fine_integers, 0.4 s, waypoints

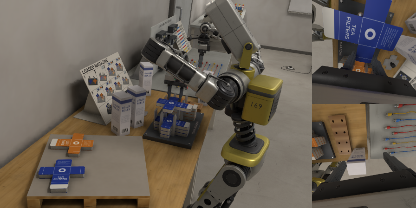R 410 -429 243, 0 0 -100, 40 -92 0, 110. L 336 18 171, 0 0 -100, 97 25 0, 45. Base. Camera -298 1323 771, 45 -80 -40, -85 -52 9
40993,-42903,24320,30738,6461,4,10965,33551,1758,17123,19181,24850,51,4454,0,0,0

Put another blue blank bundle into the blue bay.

40974,-42911,24323,30744,6460,8,10869,33453,1721,16087,19204,24865,61,3155,1,2,3
